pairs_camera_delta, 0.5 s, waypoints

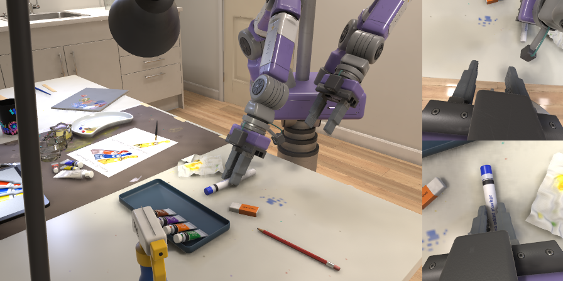R 49 89 937, -40 91 6, -61 -32 72, 16. L 262 -39 939, -51 86 -6, -61 -32 72, 45. Camera 489, -2 -91 -41

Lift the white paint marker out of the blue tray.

R: position x=+0 y=+0 z=+0 rotation rx=-0.3 ry=-0.2 rz=+0.1 grip=+29 | L: position x=+0 y=+0 z=+0 grip=+1
